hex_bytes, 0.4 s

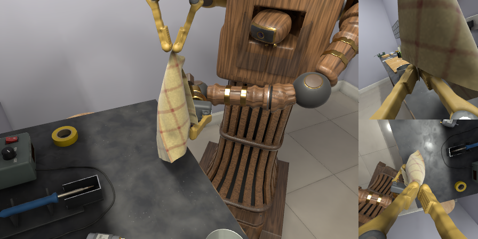R -7 198 469, -3 99 -10, -99 -2 11, 0. L 31 407 476, -15 -14 -98, -99 0 15, 1. Camera 1261, 1 62 79, 100 -2 0

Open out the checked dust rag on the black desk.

84883784879085854EF938197C982A76A76C827FFF
